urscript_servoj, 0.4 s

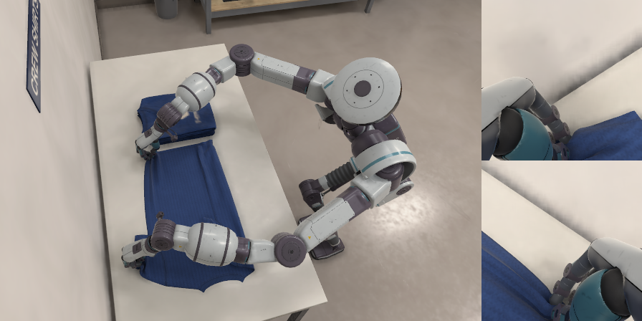R joints 125 46 -95 81 -114 55 -137, 950 -290 20, -1 0 -100, 100 0 -1, 0, tips 24 54 151, 34 70 154, 6 66 152. L joints 108 22 -56 52 46 -66 25, 1070 203 22, 1 -1 -100, -100 0 -1, 0, tips 21 -56 151, 32 -68 155, 6 -61 151. Torso joints 290. Base. Camera 926 817 1509, -21 -54 -82, -96 28 6
servoj([2.1759, 0.8038, -1.6613, 1.4055, -1.9872, 0.9591, -2.3863]) # right
rq_move(255) # right
set_thumb([0.024, 0.054, 0.151]) # right
set_index([0.034, 0.070, 0.154]) # right
set_middle([0.006, 0.066, 0.152]) # right
servoj([1.8916, 0.3859, -0.9815, 0.9106, 0.7992, -1.1445, 0.4299]) # left
rq_move(255) # left
set_thumb([0.021, -0.056, 0.151]) # left
set_index([0.032, -0.068, 0.155]) # left
set_middle([0.006, -0.061, 0.151]) # left
set_torso([0.290])
set_base([0.000, 0.000, 0.0000])

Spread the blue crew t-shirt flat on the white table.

servoj([2.1851, 0.8110, -1.6578, 1.4183, -1.9838, 0.9715, -2.3863]) # right
set_thumb([0.026, 0.080, 0.138]) # right
set_index([0.029, 0.047, 0.144]) # right
set_middle([0.007, 0.058, 0.149]) # right
servoj([1.8996, 0.4121, -0.9704, 0.9787, 0.7987, -1.1948, 0.4513]) # left
set_thumb([0.026, -0.084, 0.137]) # left
set_index([0.028, -0.043, 0.143]) # left
set_middle([0.006, -0.056, 0.149]) # left
set_base([0.000, 0.000, 0.0002])
